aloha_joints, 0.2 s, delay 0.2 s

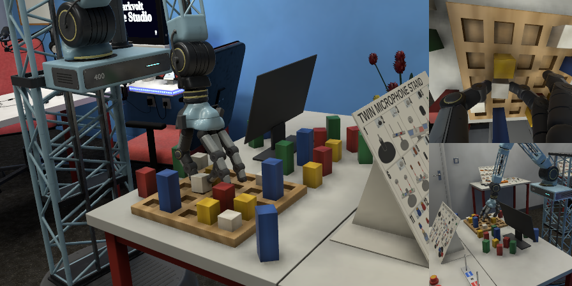R joints -1 40 -9 126 3 8 -12, 597 -84 860, 11 -10 -99, 99 9 10, 29, tips 0 -28 175, 30 95 176, 0 25 177, -30 95 176. Torso joints 569. Camera 1394 -863 1302, -66 68 -31, 73 67 -7
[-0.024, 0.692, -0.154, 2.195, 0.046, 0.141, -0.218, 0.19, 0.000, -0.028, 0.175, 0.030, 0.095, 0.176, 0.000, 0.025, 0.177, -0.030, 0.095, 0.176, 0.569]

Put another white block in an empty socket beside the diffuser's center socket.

[0.102, 0.721, -0.056, 2.116, 0.050, 0.282, -0.277, 0.10, 0.000, -0.007, 0.167, 0.030, 0.095, 0.176, 0.000, -0.008, 0.163, -0.030, 0.095, 0.176, 0.569]
